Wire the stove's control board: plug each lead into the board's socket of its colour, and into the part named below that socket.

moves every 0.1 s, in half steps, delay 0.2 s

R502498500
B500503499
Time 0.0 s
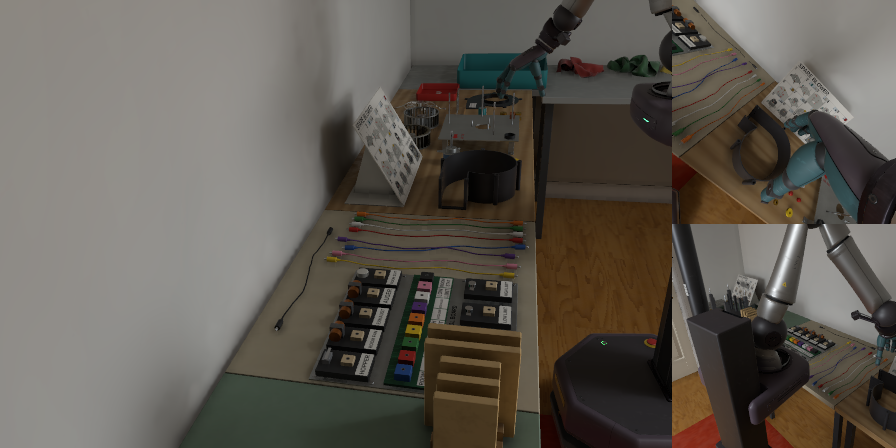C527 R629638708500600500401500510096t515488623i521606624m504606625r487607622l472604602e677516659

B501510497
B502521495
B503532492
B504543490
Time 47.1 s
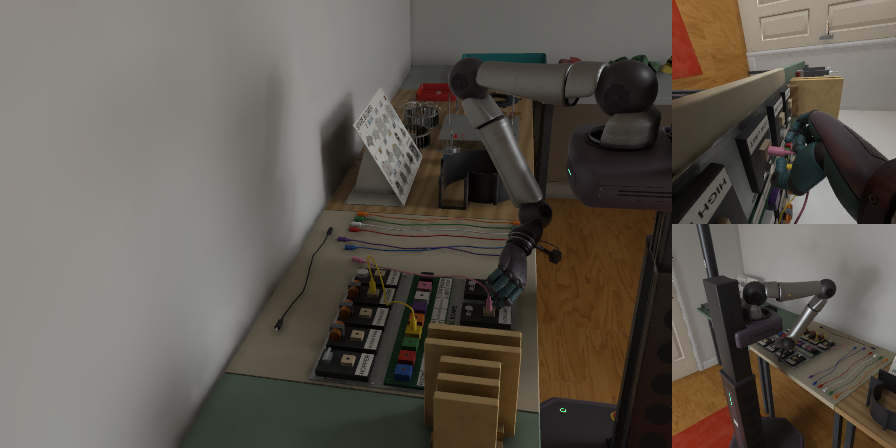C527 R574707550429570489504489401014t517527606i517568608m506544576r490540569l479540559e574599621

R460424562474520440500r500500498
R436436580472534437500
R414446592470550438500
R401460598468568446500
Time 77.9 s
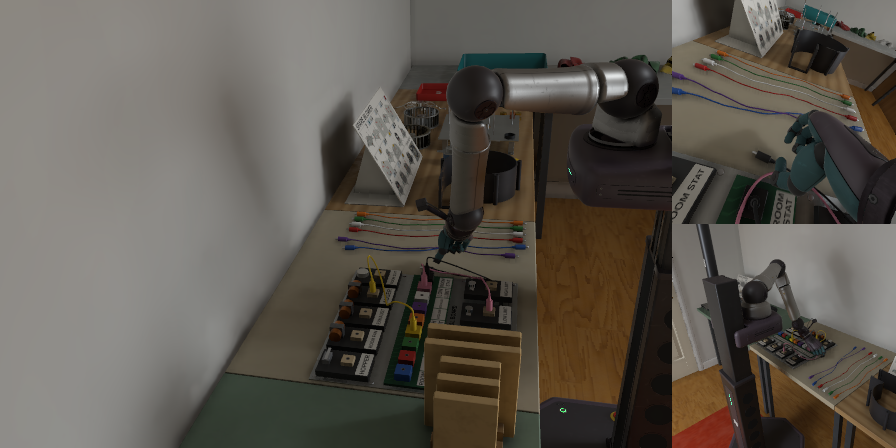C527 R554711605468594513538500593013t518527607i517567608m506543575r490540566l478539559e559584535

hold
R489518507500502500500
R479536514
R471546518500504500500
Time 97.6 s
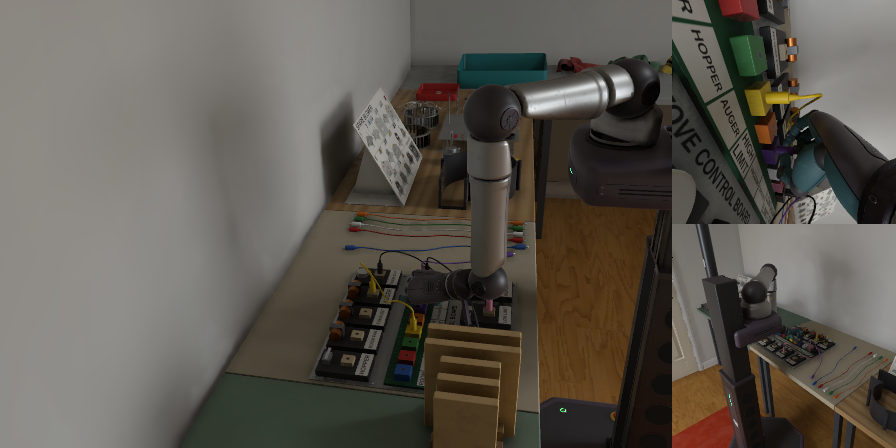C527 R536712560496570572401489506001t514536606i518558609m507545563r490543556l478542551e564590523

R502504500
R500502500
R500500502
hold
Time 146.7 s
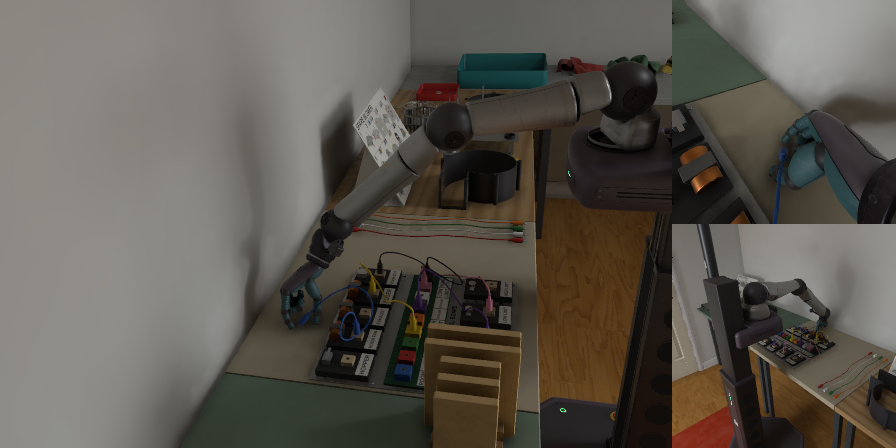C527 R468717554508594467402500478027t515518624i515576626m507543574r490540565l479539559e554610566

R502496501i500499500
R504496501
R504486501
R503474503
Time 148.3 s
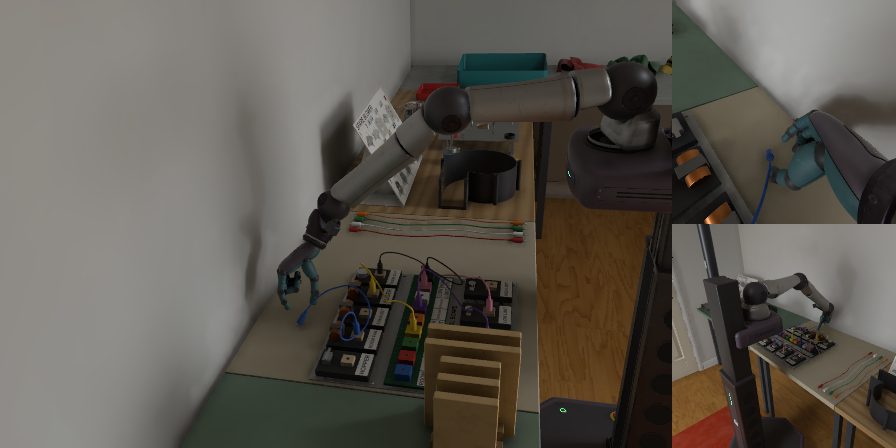C527 R467708560508594467402500478028t515517624i515577625m507543574r490540566l479539560e553602568

Ri501515498
Rt500488498i500509498
hold
hold
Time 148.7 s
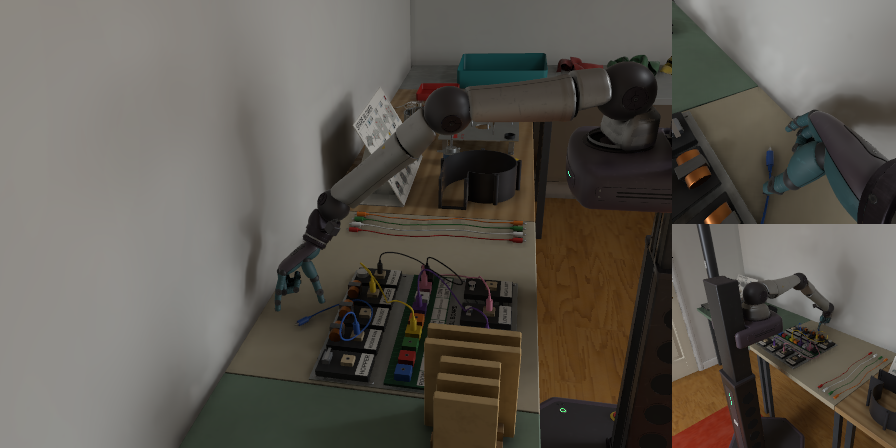C527 R467708560508594467402500478063t515494625i515601625m507543574r490540566l479539560e553602568

hold
hold
R505478503502522501500t500515501i500489502e498454490
R509460504506546500500t500517499
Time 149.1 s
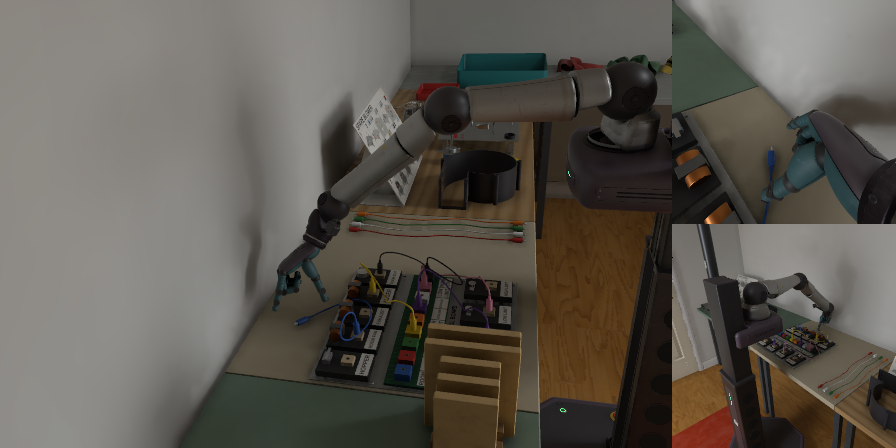C527 R467708560508594467402500478071t515488623i515605624m507543574r490540566l479539560e553602568

R518458506510560499500t500515497i500487501
R525474510510562498500t500511490i500489493e507418480
R530488511512560497500t501511484i500490489e508442473
R532496512509562496500t501510486i501489482e510468419
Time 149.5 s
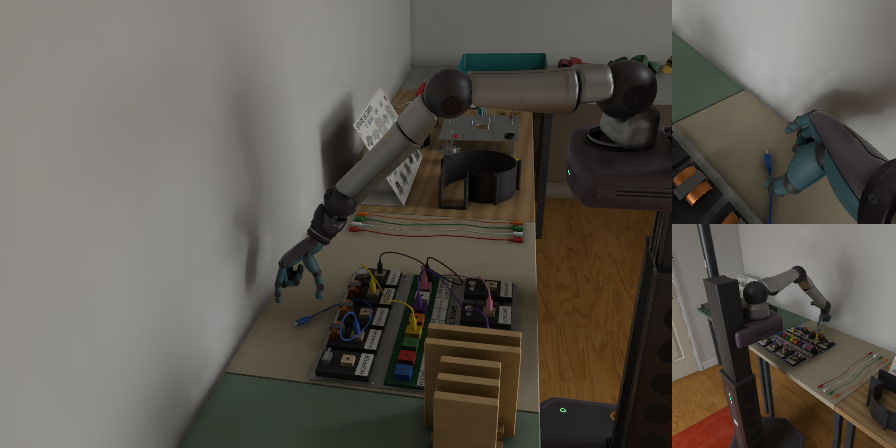C527 R467703560500595469400500499049t515504623i515594626m507543574r490540566l479539560e553590565

R537512507507574496500t501511491i501490487e518502353
R538526505503586497500t501511497i502489493e527532332
R526542497497590505500t500505499i501489499
R507556494489588515500t500502500i500495500
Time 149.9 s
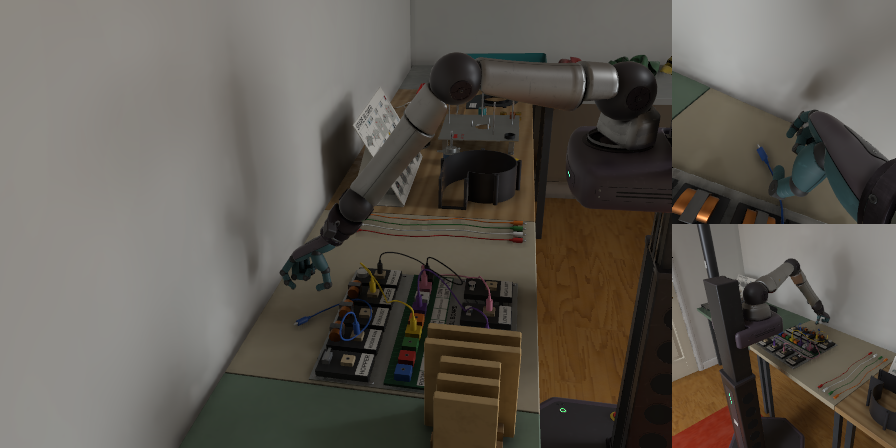C527 R472702563492597476407502537029t516517607i516578609m507543574r490540566l479539560e555583552

R496550491488564519500i500495500
R496530493493536512500
R499508496t500502500
Rt501504500i500499500
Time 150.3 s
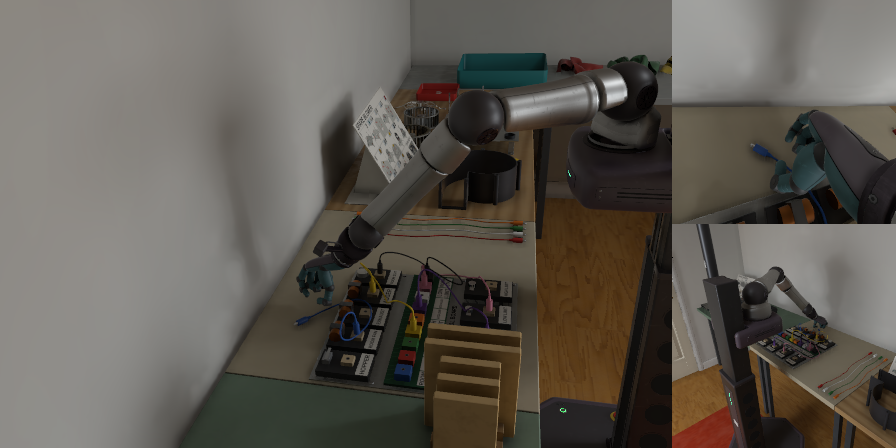C527 R474711562476595479437501578018t516523606i517569608m507543574r490540566l479539560e560596530

Rt500501499i500498499
Rt501500500i500499500
Rt500502499i500497499
Rt501506498i501494498m500500497r500500498l500500498
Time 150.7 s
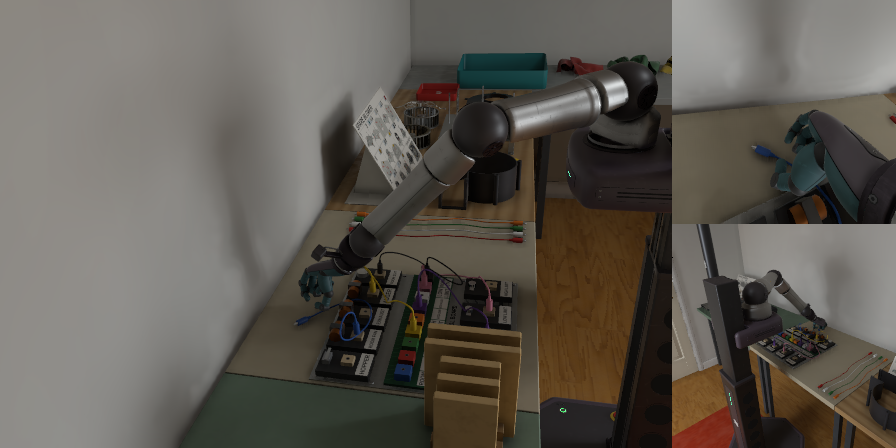C527 R474712562472594480442500581015t517525606i517566607m507543574r490540566l479539560e561599528

R500496500t500501500i500501500m499500500r500500501l501500500
Rt500500501r500500501
Rm500500502r500500501l500500501
hold
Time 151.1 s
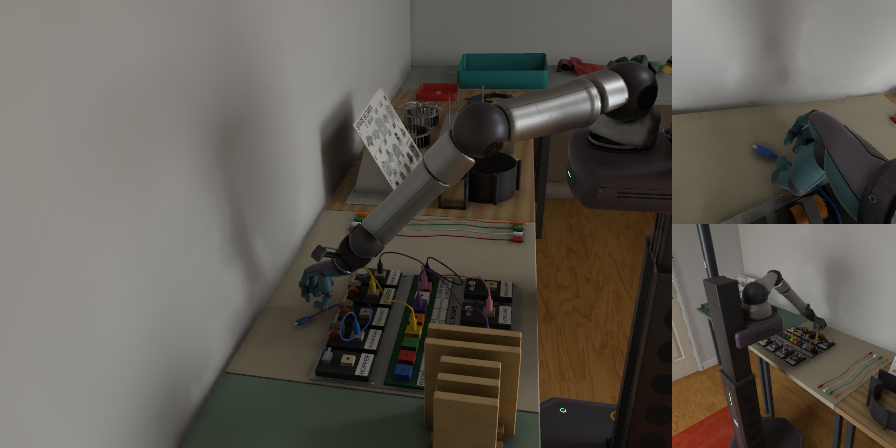C527 R473712561473594480441500581010t517528605i518564607m506543573r490540565l479539559e561599528

hold
R490520494
R478540487500502502500
R473550484
R478542487
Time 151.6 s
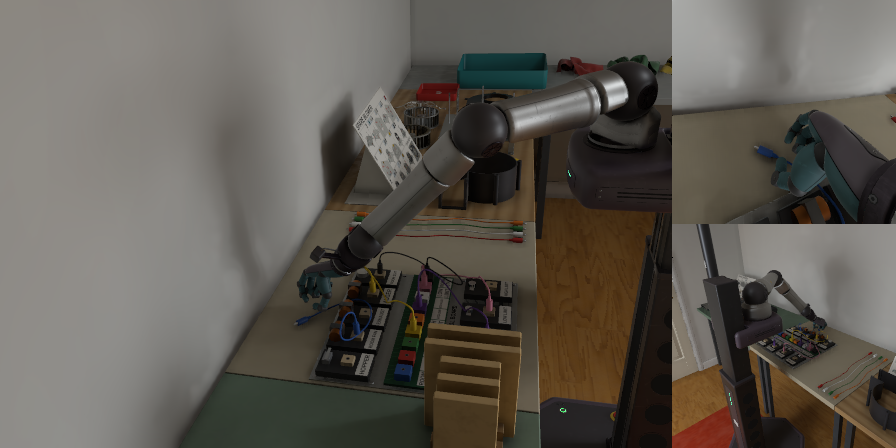C527 R472714561472594480441500581013t517527607i517567607m506543574r490540566l478539560e561599529

R487530491
R497522497
R500512500
hold
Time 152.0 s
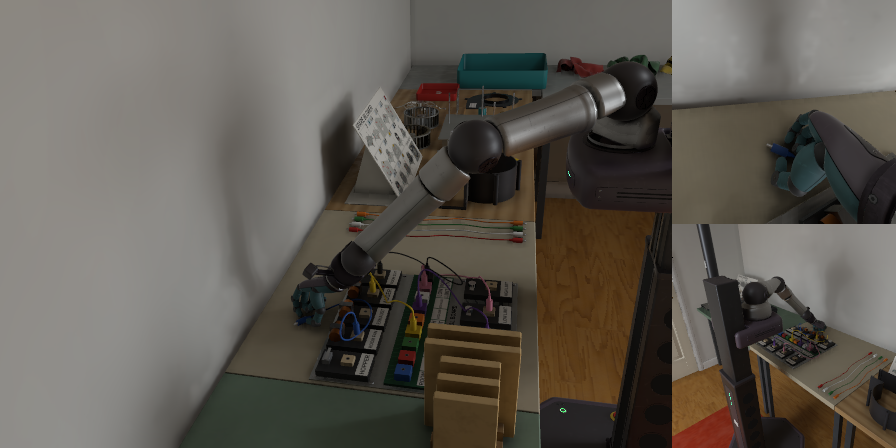C527 R468721558472594480442500581013t517527607i517567607m506543574r490540566l478539560e560608533

hold
hold
Rt500505500i500495500
hold
hold
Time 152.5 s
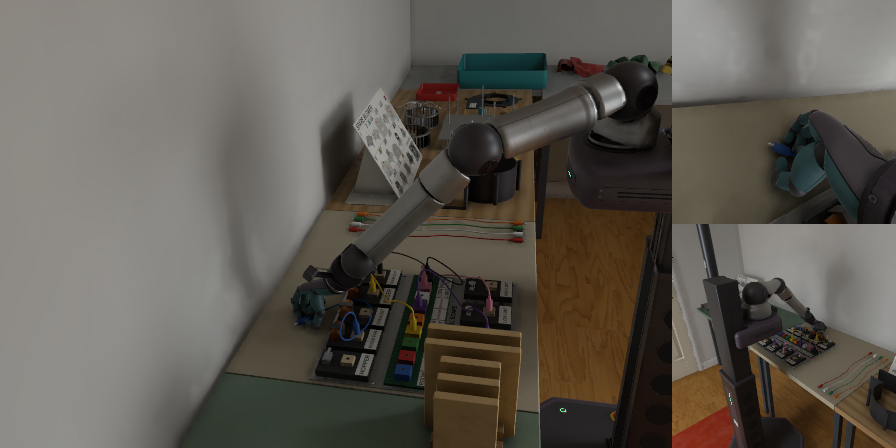C527 R468722558472594480442500581013t517527606i517567607m506543574r490540566l478539560e560610533

Ri501495500
hold
Rt500498501i501495501
Rt499496500i500495500
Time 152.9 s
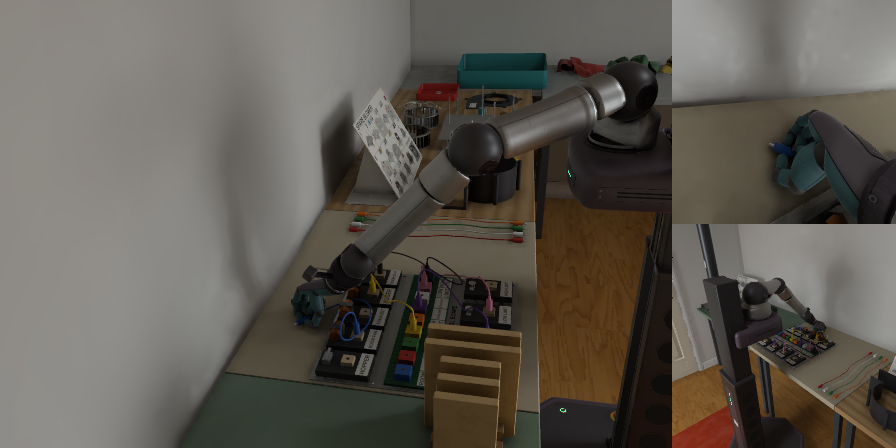C527 R468722558472594480442500581006t518532606i518562608m506543574r490540566l478539560e560610533

Rt500501500i500499499
R504500501t500505498i500498497m500500497r500500498l501500498
Rt501509497i501496497r500500497
Rm500500497l501500497
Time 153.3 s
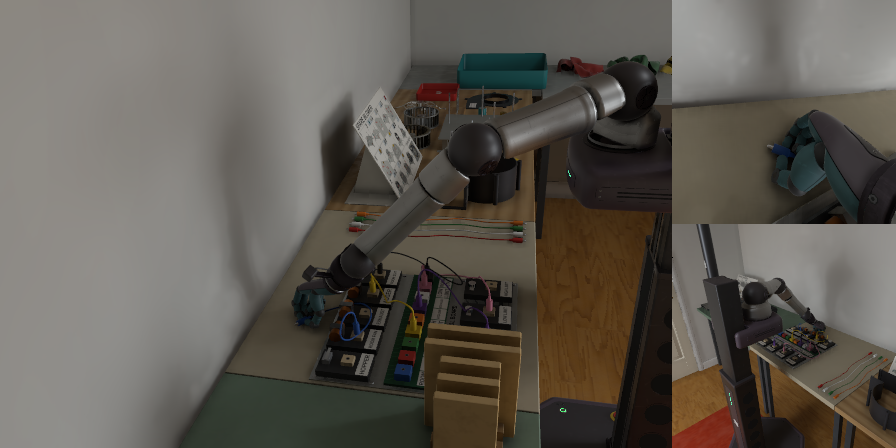C527 R468722558472594480442499582005t518530606i519557608m506543574r490540566l478539560e560610533

Rt500505498i501494498m500500497r500500497
R502496501t500502499i501496499m500500497r500500497l501500497
Rt499501500i500497500m500500497
R502486501i500497499m500500497r500500497l500500498
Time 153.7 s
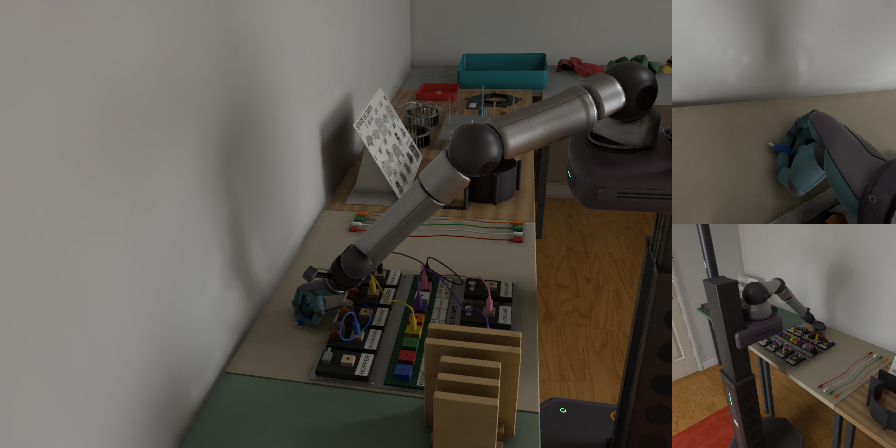C527 R468722558472594480442500581002t518534605i519558607m507543571r490540563l479539557e560610533

R502466500m500500497l500501498
R503442497500492498500t500501499r500501498
R505422497503478495500
R509406494510454491500
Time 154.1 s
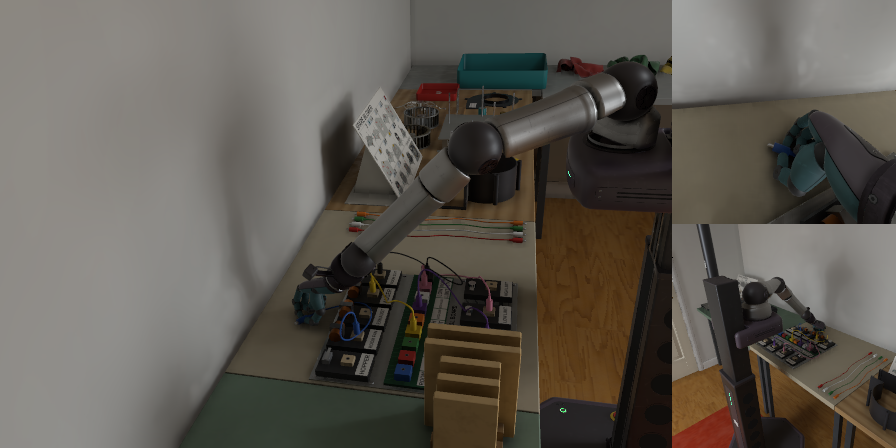C527 R468720558472594480442499582002t518534606i518558608m507544567r490540560l479539554e560608533

R512396491517428485500
R518388483525408483500m500501499r499501499l500501500
R525388475527400485500t500502499i501496498
R530394465529400491500t500503498i501495497m500501498l500501499
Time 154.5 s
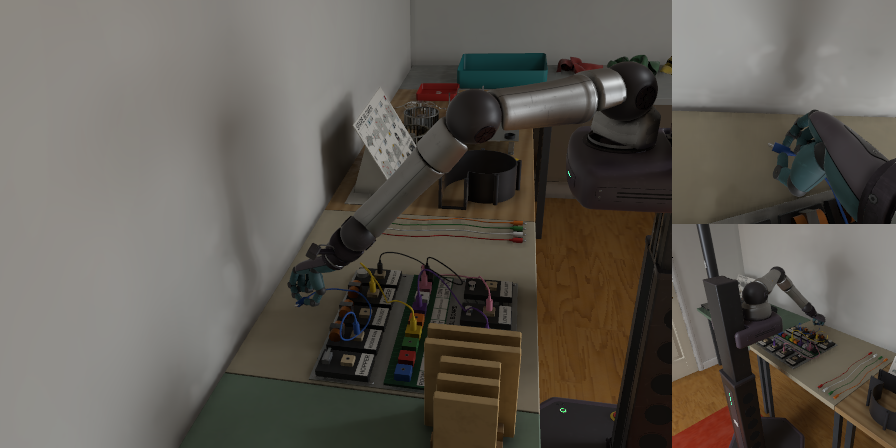C527 R470706557481596480425499566002t518534606i518558608m507543566r490541559l479540553e558591535

R536406456528406495500t500504498i501494497r500501498
R541422450527414499500t500505497i501493496l500500498
R551436440528412503500t500506497m500500499e522432577
R562450428529406507500r500501499e524442514
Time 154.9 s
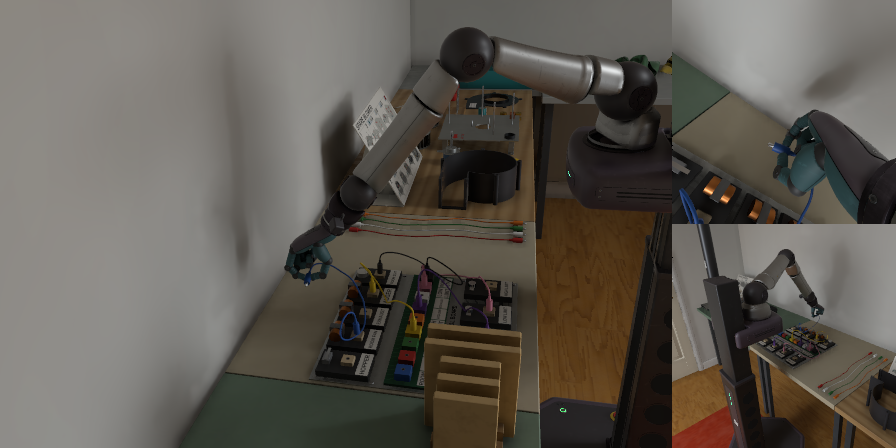C527 R475688552497600491401498513002t518534606i518558608m507545564r490542558l478541552e559568553

R574466417530398513500
R581482413529396517500
R581494413527396524500
R580498416522396529500
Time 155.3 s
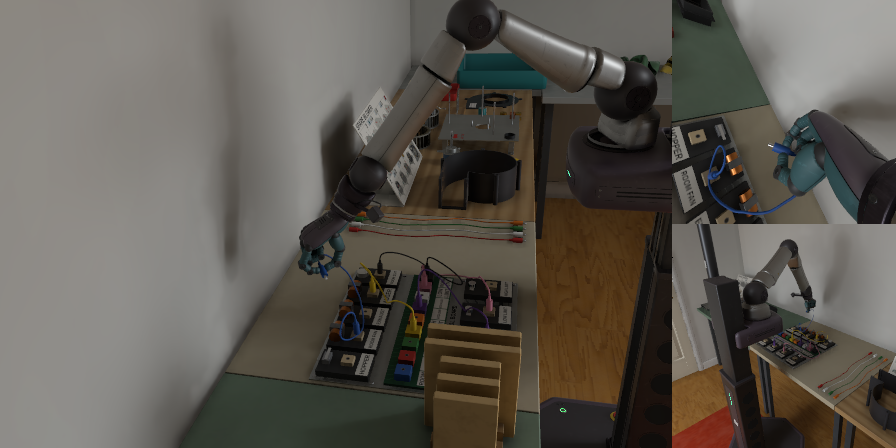C527 R483678541494600507409497458002t518534606i518558607m507545563r490543556l478541551e563556557

R578502416517396533500
R580506416511396536500
R578514418506396538500
R576524419500398539500
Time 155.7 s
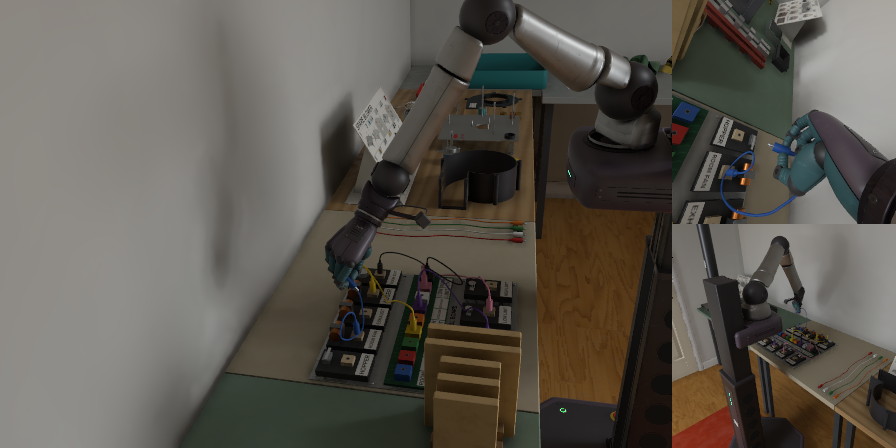C527 R496677525471595511452496412002t518534606i518558607m507545563r490543556l478541551e567553547

R570538426493398539500
R564552434487398536500
R553566447482400534500
R542576460477402531500
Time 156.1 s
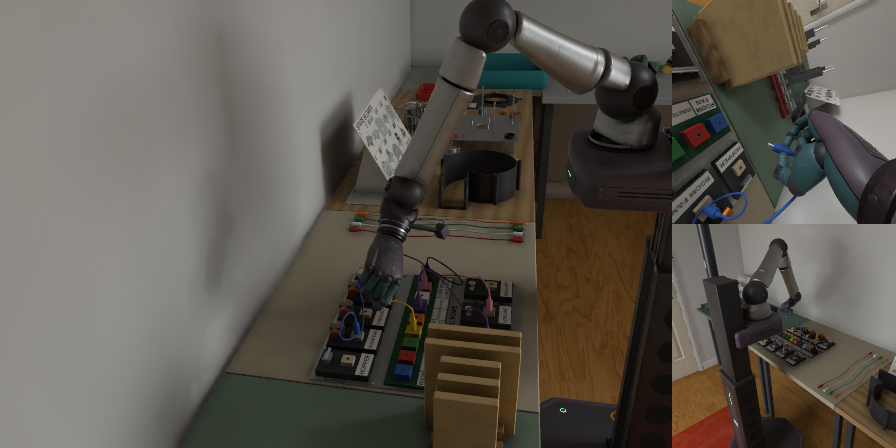C527 R508681510450585487514493401002t518534606i518558607m507545563r490543556l478541551e565557544

R528580474474406527500
R520578482472412521500
R515574492477432514500
R510568498485458508500
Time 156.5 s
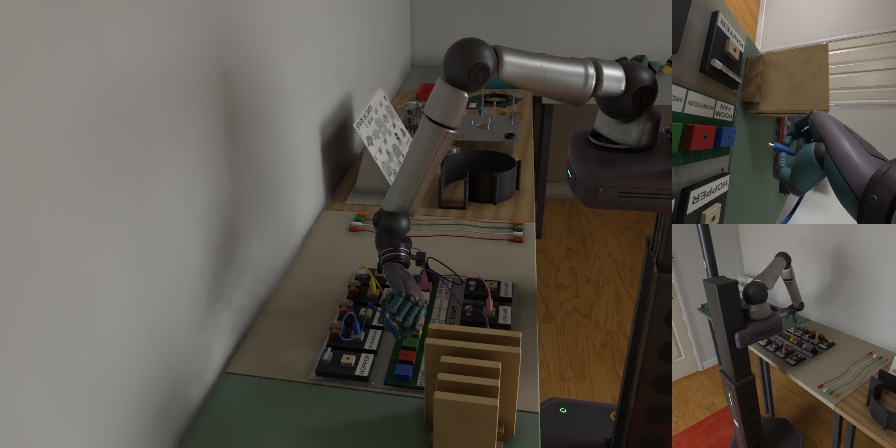C527 R516692500454571447568491427002t518534606i518558607m507545563r490543556l478541551e557577545

R506550500492480502500t500504498i501494497m500501499l500501500
Rt500501499i500497499
Rm500500501l501500501
R502498501r500500501
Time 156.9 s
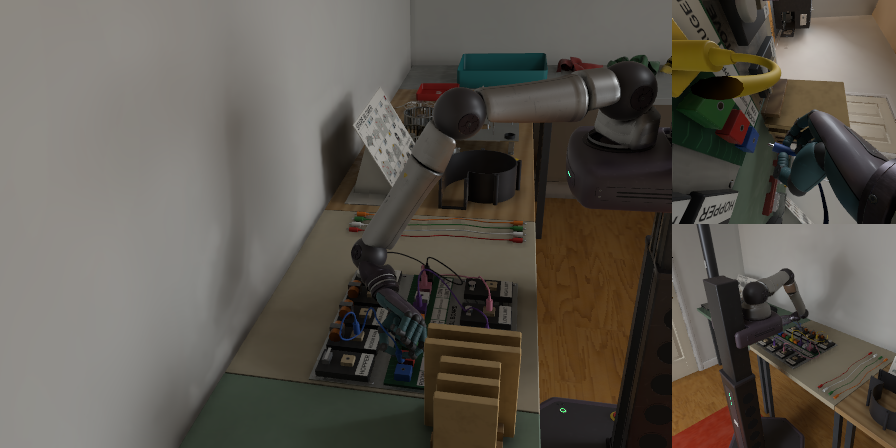C527 R518704498470562428588489454002t518534606i518558607m507545563r490543556l478541551e555598546

Ri501496498m500499502
R502498501500500502500
R503504503
R502510510
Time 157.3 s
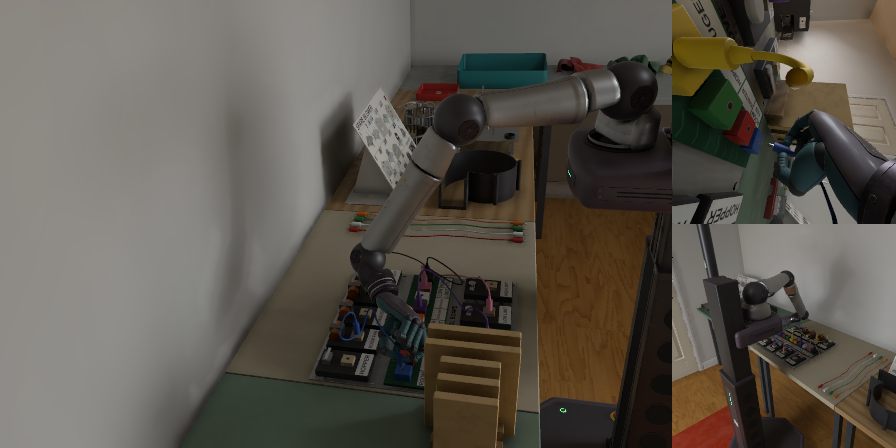C527 R518705498470562427588489455002t518534606i518558608m507545564r490543557l479542552e555600547

R503518514
R505520511
R506514509
R506506507
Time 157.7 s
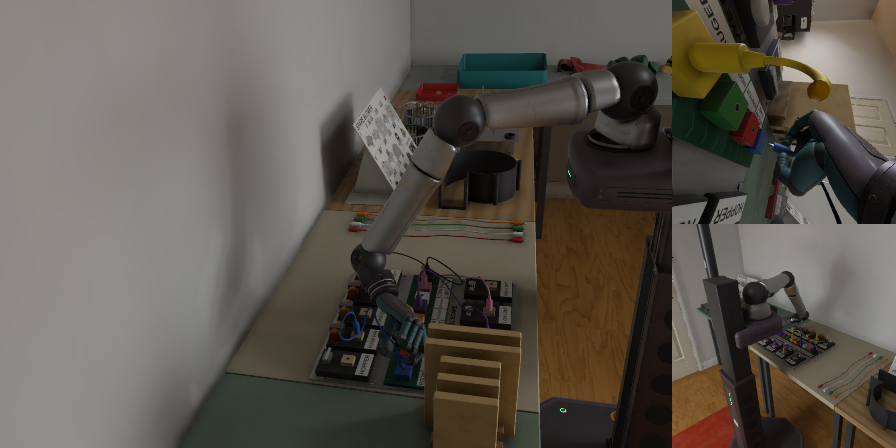C527 R518707499470562427588490455002t518534606i519558608m507544564r490543557l479541552e555601547

R509500510
R512500514
R509500512l500500501
Rt501504498i501494497
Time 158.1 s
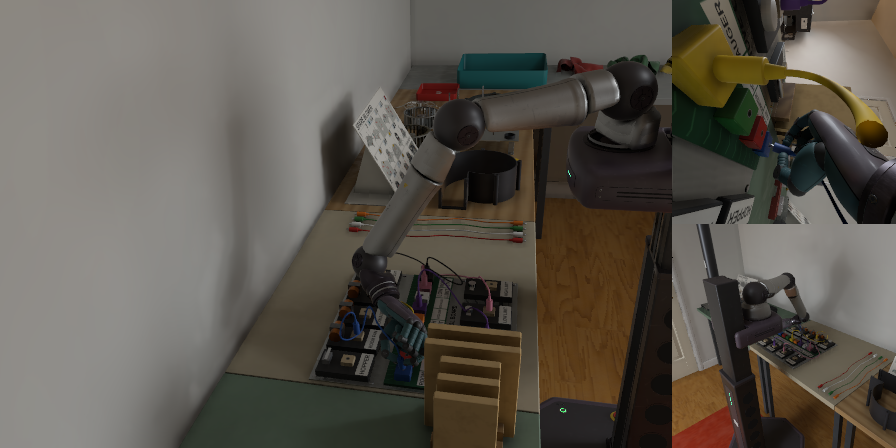C527 R519709500470562427588489455002t517534606i519558608m507544565r490543557l479541552e555603548

Rt501505498i501493497m500500499r500500499l500500499
Rt501506498i501492497
Rt501507497i501492496
Rt501508497i502491496m500501499
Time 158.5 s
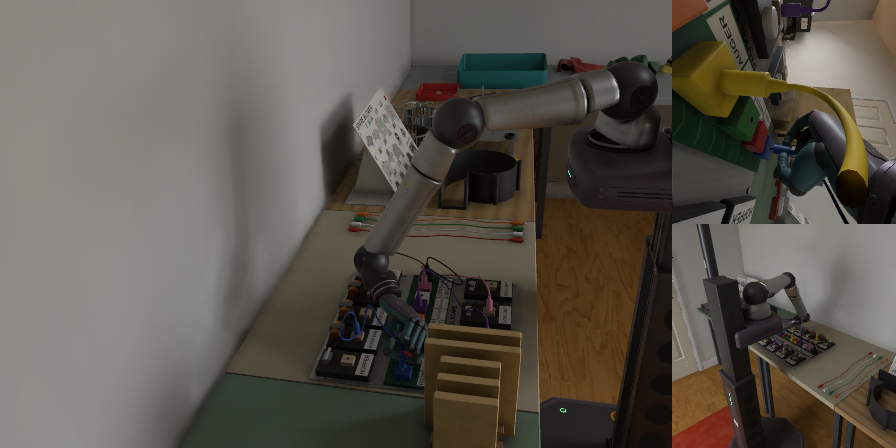C527 R520709502470562427588490455002t517534606i519558608m507544564r490543557l478541552e555602548

Rt502512494i503487493l500500501
Rt503521488i505480487m500500501r500500501
R502500501t504527481i506475480
Rm500499500r499500500l501500500
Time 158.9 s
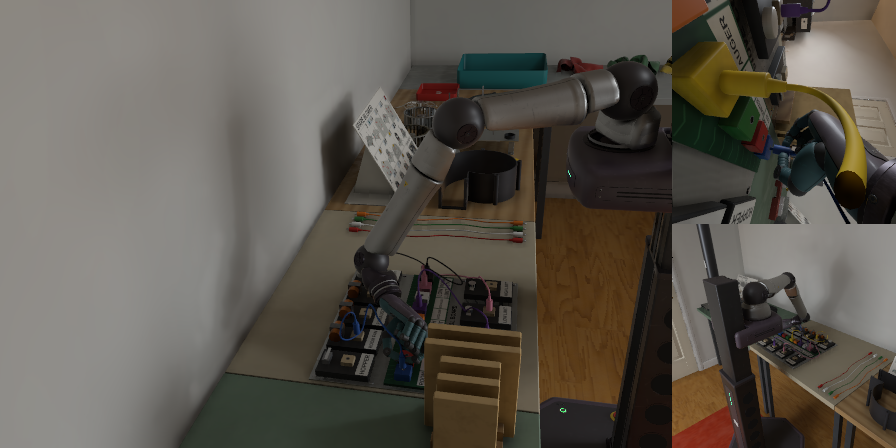C527 R520709502470562427588489455002t517534606i518557608m507545563r490543556l478541551e555602548

R503504503t504527481m500500499
R503512503i506474479l500500499
R503518503498500500500r500501499
R503522503496500501500
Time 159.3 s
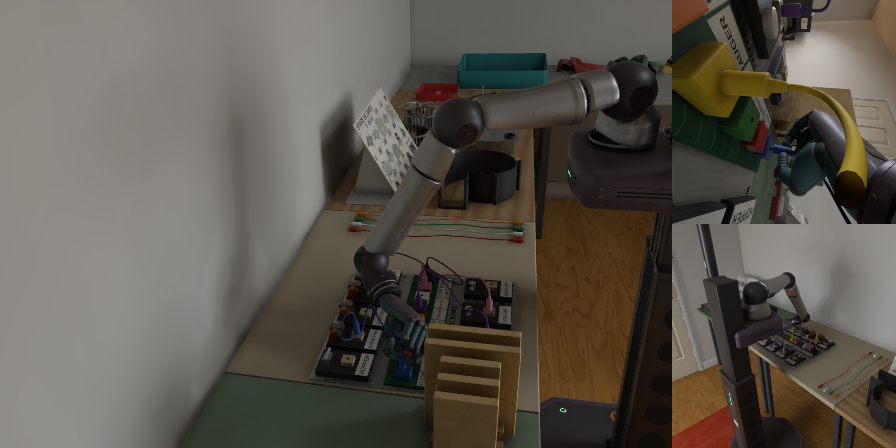C527 R520709502470562427588490455001t517535606i518557609m507544563r490543557l478542552e555602548

R504520501
R502514501504500499500
R502512500509500496500
R502512501506500499500
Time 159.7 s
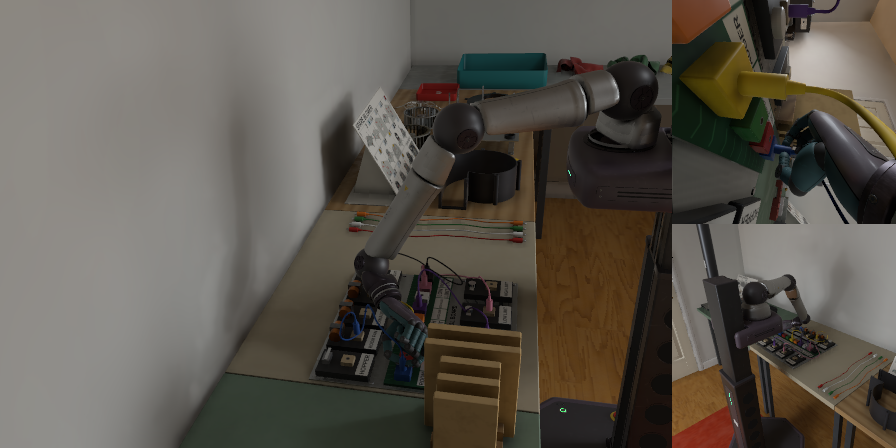C527 R520711502470560426589489455001t516536606i518558609m507545563r490543556l478541551e555605549

R502510501500500500500
R504506501
R504502501498500500500
R504498501
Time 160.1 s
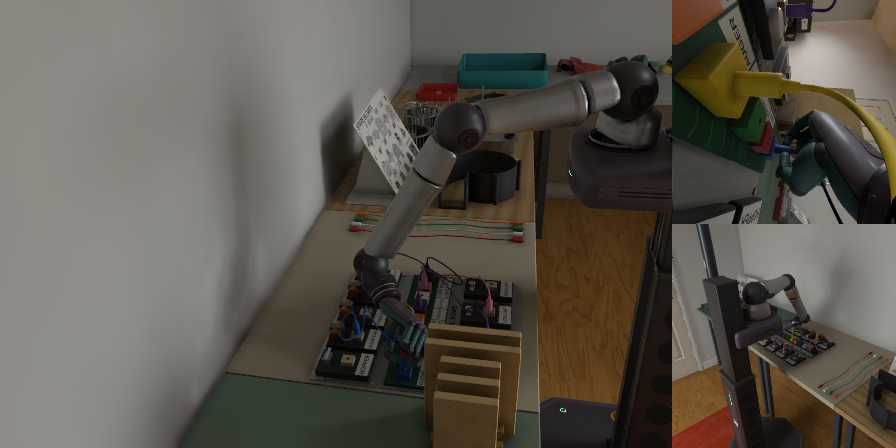C527 R520711502470562428589489455001t515536605i518558609m507545563r490543556l478541551e555605548

hold
R502498501
hold
hold
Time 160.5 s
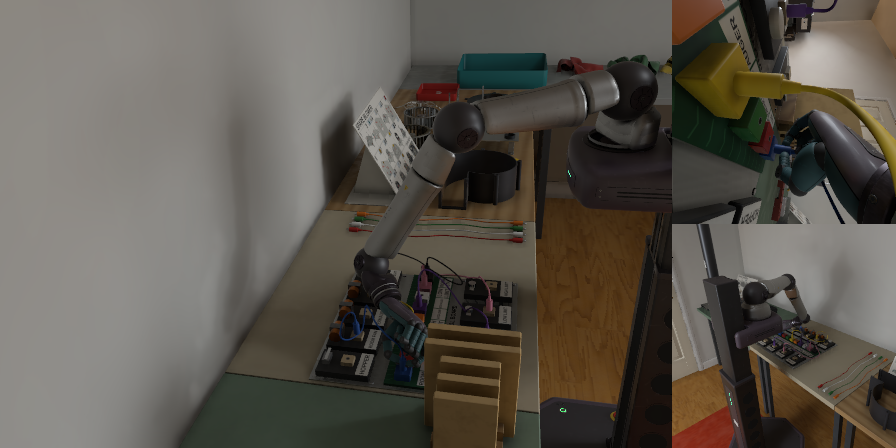C527 R520711502470562427588489455001t516536606i518558609m507545563r490543556l478541551e555604548

Rt505525482i506474479
Rt504516490i504483487m500499503r500498502l501500501
Rt502501499i500500496m500498507r501496505l501499503
R503500503t501490501i499511498m500500508r500497508l501498508
Rt501489501i499512499m500501507r500499508
Rt501488502i499512500m500500505r500500506
R502498500t500495500i499504501r500500504
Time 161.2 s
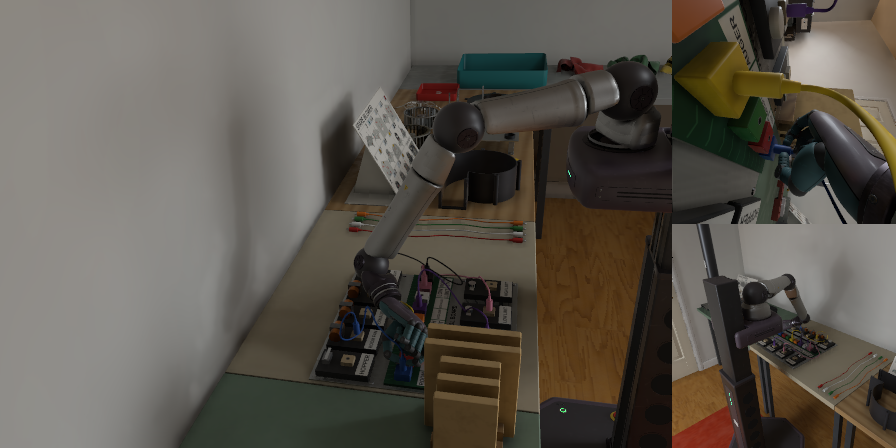C527 R520711502470562427589489455003t517534606i518560607m507543569r490540560l478540554e555604548

Rt500499500r500501504
R504492501i500498500r500501503
R507472511
R512448524i500499500m499501501
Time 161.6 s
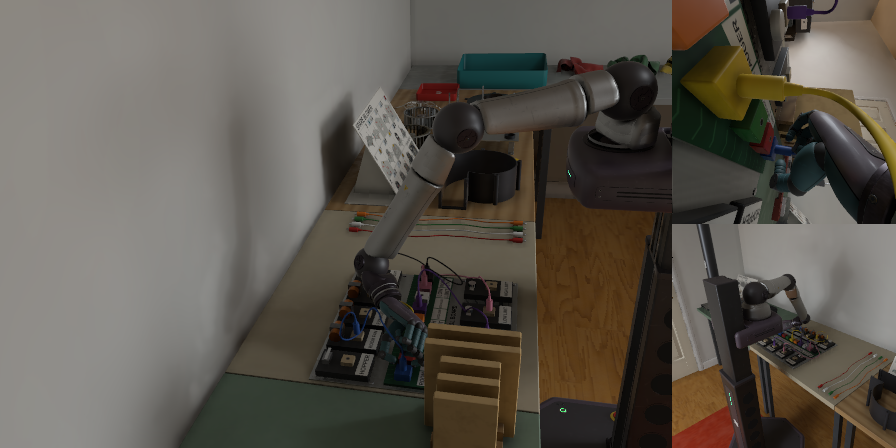C527 R520711502470562427588489455018t517524607i517571608m507543574r490540567l479539559e555604549

R518426537504502499500
R523414550508504498500r500500499
R530402560517508496500r500500498
R538396575525514492500
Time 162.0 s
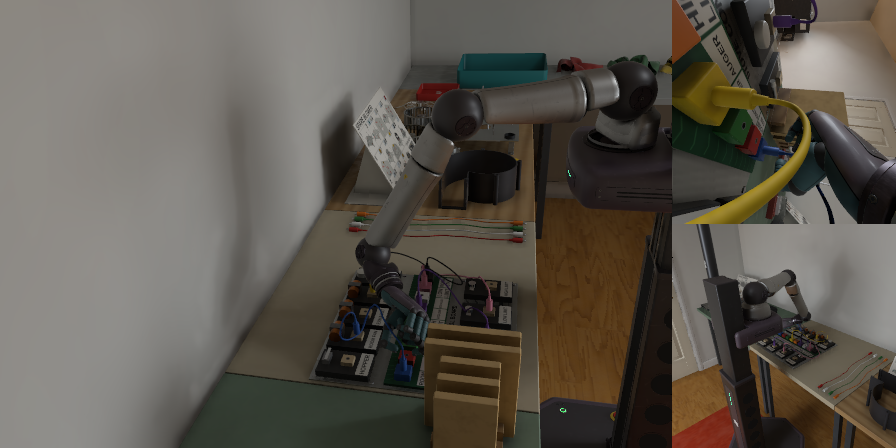C527 R522704505470562427588489454017t517524607i517569608m506544575r490541569l479539559e554596549

R549390593530518488500
R562392612531520486500
R573402632535520483500
R582420644536522480500
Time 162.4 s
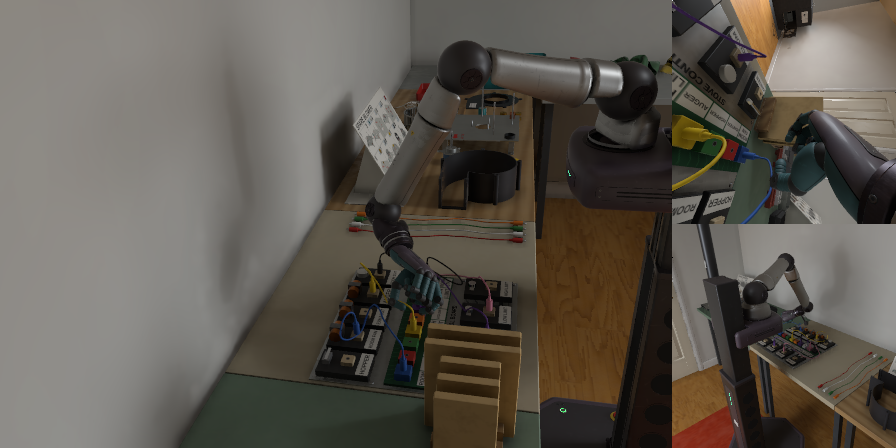C527 R527687518468572438584492447017t517524607i517569608m506544575r490541567l479539559e558572549

R589444655536524478500
R594466660535528477500
R597484661535528475500
R597496663534528473500
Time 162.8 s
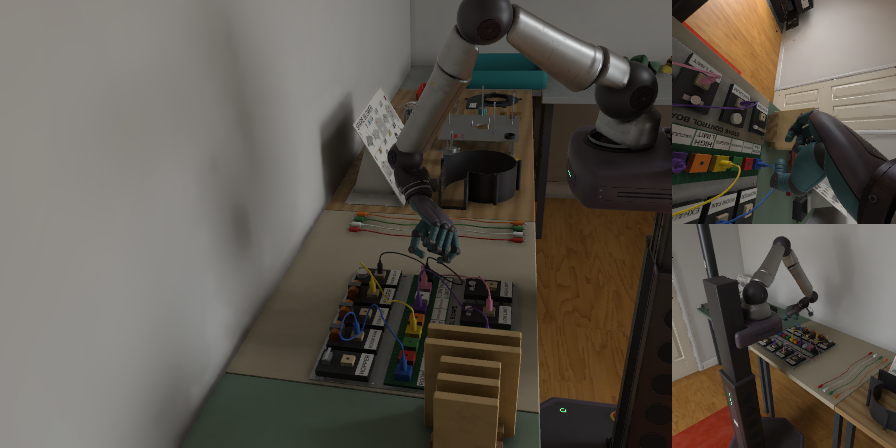C527 R541673543469586459576496435017t517524607i517569608m506544575r490541567l479539559e566552551

R597506663531530469500
R598512665529530468500
R600516664527530466500
R599520662525530467500
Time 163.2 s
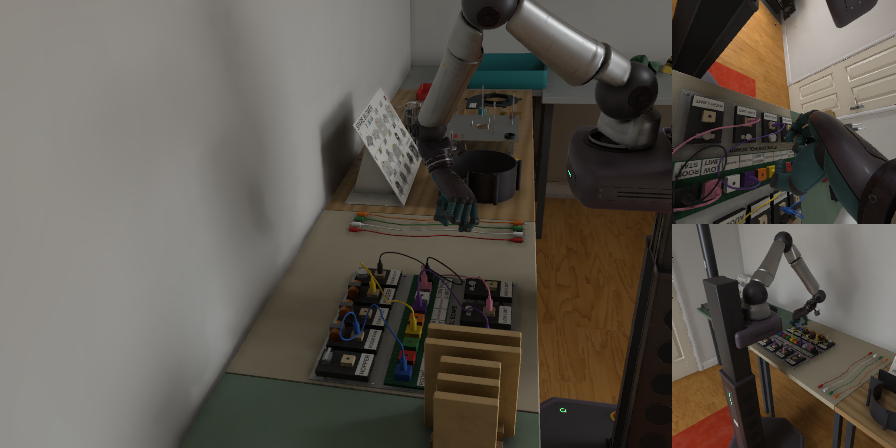C527 R558672571478596482563500422017t517524607i517569608m506544575r490541567l479539559e568548557

R601528660523530467500
R602540656518530466500
R604558647516528467500
R602574633512526468500
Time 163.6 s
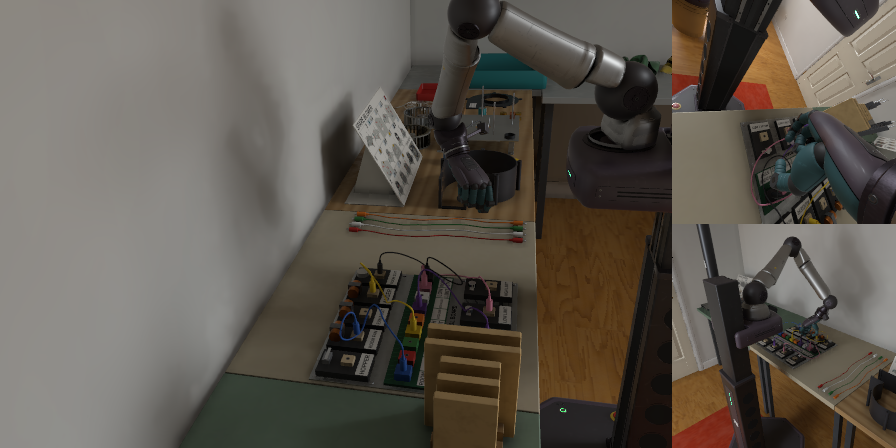C527 R575675600496600499547501412017t517524607i517569608m506544575r490541567l479539559e563556568

R596590610511526470500
R586600587510524473500
R574604562508522475500
R560602540507520478500
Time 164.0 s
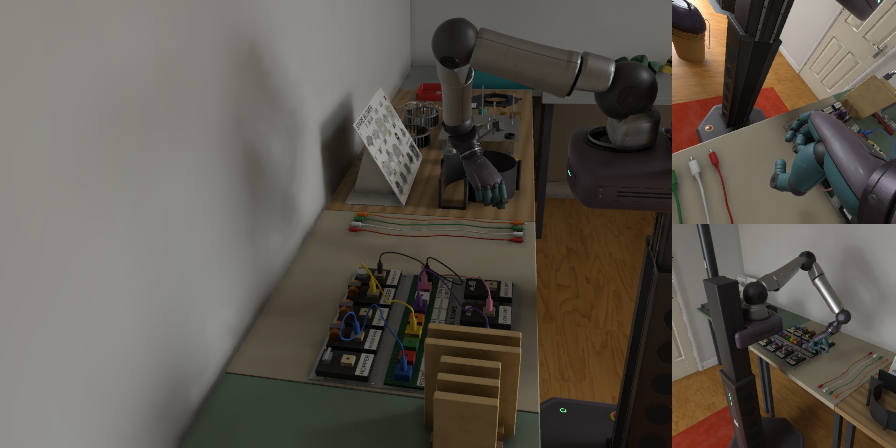C527 R593687624516599505532500405017t517524607i517569608m506544575r490541567l479539559e559574587

R547592523504516483500
R536574513503512487500
R522546505
hold
